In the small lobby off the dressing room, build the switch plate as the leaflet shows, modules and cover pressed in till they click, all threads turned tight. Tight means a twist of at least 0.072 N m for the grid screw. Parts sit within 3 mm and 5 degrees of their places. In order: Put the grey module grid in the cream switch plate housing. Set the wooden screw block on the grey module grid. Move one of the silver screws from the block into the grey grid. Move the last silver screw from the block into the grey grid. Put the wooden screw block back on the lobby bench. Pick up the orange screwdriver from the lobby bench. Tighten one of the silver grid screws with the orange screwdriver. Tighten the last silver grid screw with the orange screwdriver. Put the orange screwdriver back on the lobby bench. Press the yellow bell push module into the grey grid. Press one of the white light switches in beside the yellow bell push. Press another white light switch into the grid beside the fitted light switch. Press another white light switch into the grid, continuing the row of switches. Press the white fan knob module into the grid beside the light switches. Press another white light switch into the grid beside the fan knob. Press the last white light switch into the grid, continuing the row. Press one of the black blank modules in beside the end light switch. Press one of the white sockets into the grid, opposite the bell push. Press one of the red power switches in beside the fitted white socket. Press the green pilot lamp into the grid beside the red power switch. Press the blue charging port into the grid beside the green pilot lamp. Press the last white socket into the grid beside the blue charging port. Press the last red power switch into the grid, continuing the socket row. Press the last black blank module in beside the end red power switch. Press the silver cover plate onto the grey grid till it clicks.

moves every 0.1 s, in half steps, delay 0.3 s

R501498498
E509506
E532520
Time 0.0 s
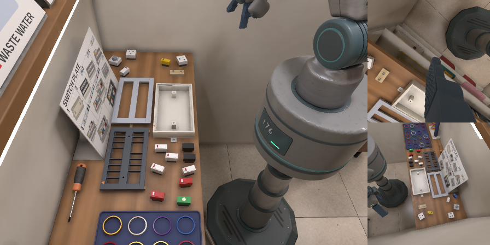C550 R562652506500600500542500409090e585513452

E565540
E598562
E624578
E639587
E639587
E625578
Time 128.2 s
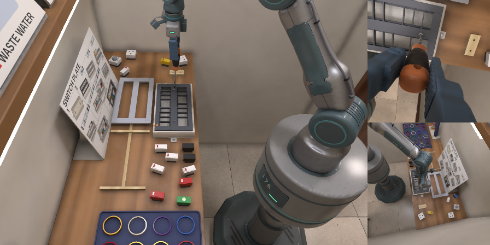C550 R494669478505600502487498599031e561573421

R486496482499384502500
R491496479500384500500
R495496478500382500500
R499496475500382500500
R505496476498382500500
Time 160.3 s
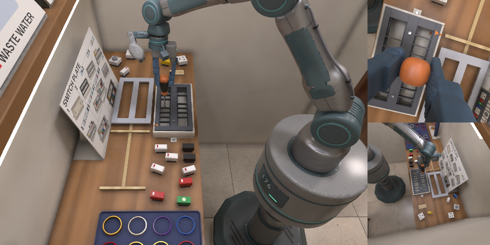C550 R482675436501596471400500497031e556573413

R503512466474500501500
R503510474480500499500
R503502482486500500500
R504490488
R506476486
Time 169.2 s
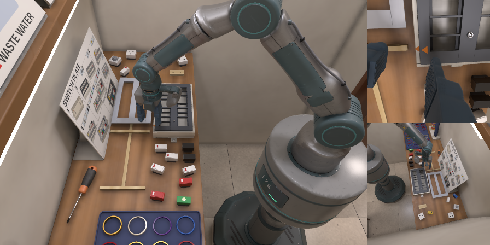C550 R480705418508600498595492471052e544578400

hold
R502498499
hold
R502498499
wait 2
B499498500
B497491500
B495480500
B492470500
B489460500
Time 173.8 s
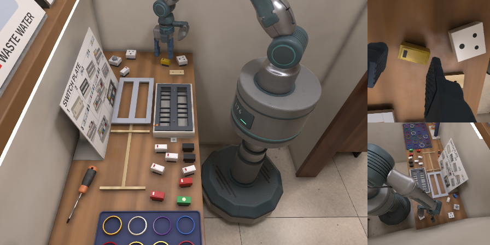C550 R487710528508600498596492472052e539575501

R510520499
R506522498
R502520499
R500516500
R502510499
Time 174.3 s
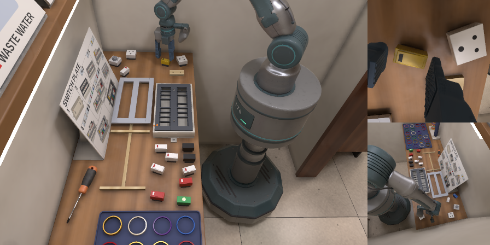C550 R489714528508600497595491471052e537577502

R502506499498500501460
R502502499498500501460
R502498499500500500460
hold
R502496499500500500490
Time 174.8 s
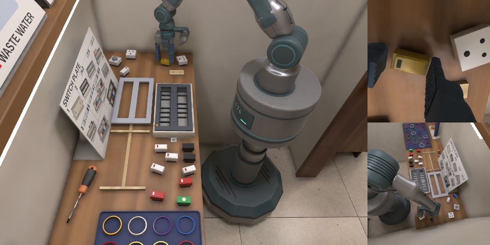C550 R488718529508600497595491471052e535579503

R502498499500500500490
R502496499500500500490
R503486495
R503472489
R504450460501496502500
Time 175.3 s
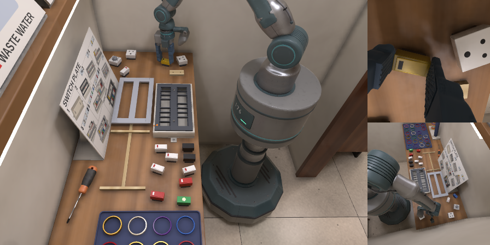C550 R488718529509600497595491471044e535579503

R503434429500492500500
R503434400500490500500
R503448386500490498500
R505468376500488498500
R505484373498488500500
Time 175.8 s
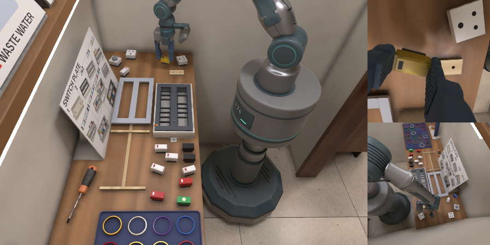C550 R489705515508600498597492475044e541570493

R505494369498490500500
R506496370498490500500
R504498370498490500500
R504498369498490500500
R505500369498488500500
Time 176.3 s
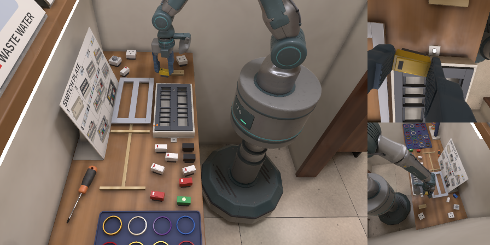C550 R490701482509600500599491485044e544564475

R505500369496488500500
R504500370496490498500
R503500370498490498500
R504506378498490500500
R504512392498492500500
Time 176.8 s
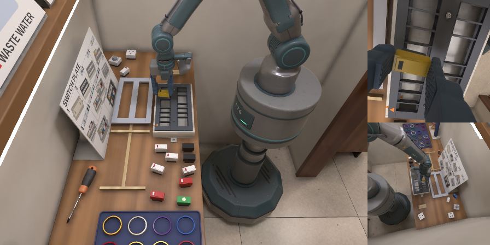C550 R491701448509600500599491495044e545564459

R504516422498494500500
R502516454498496500500
R501510480
hold
hold
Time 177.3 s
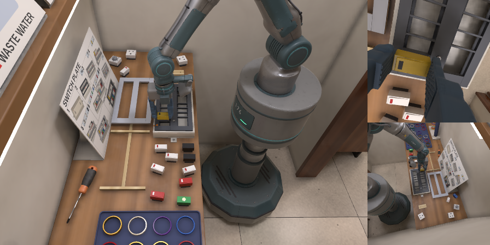C550 R491704425509600501600491502044e543567446

hold
hold
hold
R500498502
hold
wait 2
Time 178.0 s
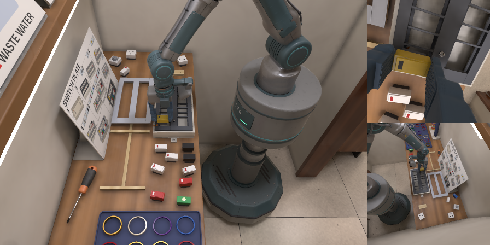C550 R491705424509600500600491502044e542568446

R508504502
R512510503
R510516501
R506520500
R504524500
R502524502
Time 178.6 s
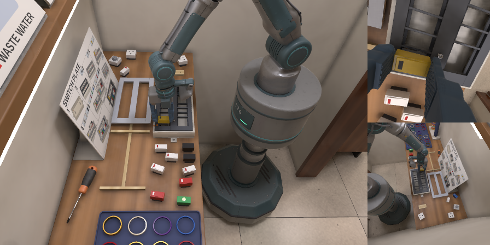C550 R492707424509600500600491502044e541568445

R500522502
R500522502
R500516502502500498500
hold
hold
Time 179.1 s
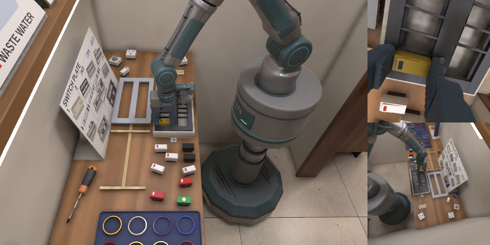C550 R493712424509600500600491502044e539571444

R500506502
R500502502502500500510
R500500502502500500508
hold
hold
hold
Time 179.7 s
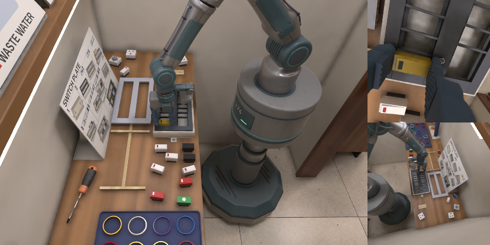C550 R493712424509600501600490502050e539571444

R502498500
R504494500
R504482500
R502472500
R501470490
R499476474
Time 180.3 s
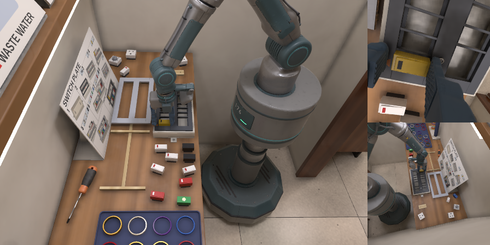C550 R493711424509600501600491502052e540570444

R495482442
R493488415498500500500
R493506409
R494526420498498502500
R495530444
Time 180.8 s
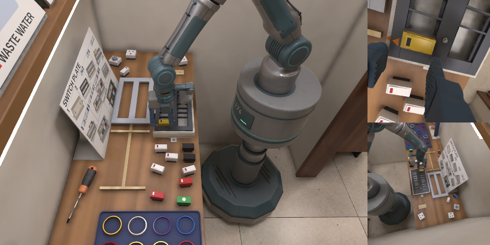C550 R492705413509600501600491502052e542569440

R498522468
R499508488
hold
hold
hold
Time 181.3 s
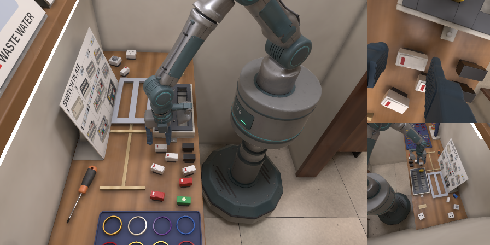C550 R490711400509600501600491503052e539575432

R504504502
R508510502498500500500
R506516502
R502520502
R500520500
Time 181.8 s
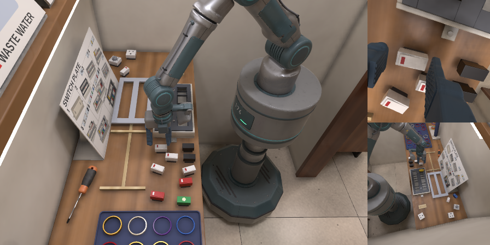C550 R491712400509600500600491503052e539575432

R502518500
R502512502
R500506502500500500460
R500500502500500500460
R500498500500500500460
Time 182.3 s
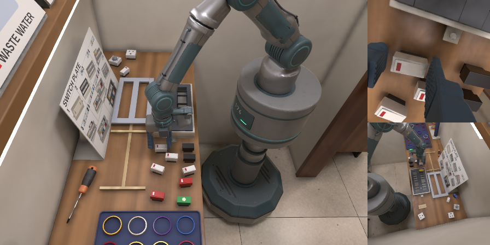C550 R491717400509600500600491503052e536578431

R502498500498500500490
R502496502498500500490
R502486504500500500490
R501468508
R502436528
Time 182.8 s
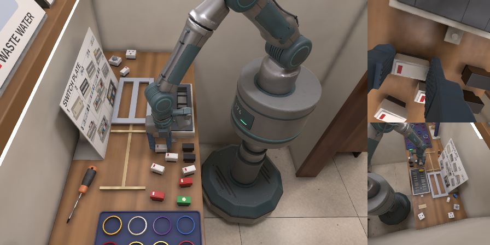C550 R491718400509600499600491503044e536578431

R505412556
R506416591
R507442613502500500500
R507482617
R506514605
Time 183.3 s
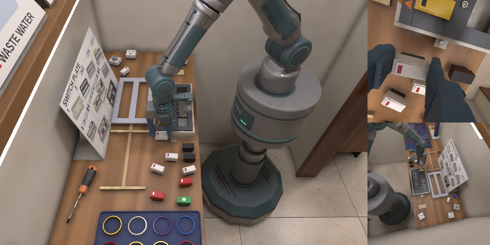C550 R491702411508600499600492503044e544568440

R504534566
R504536530504502500500
R504522506
hold
hold
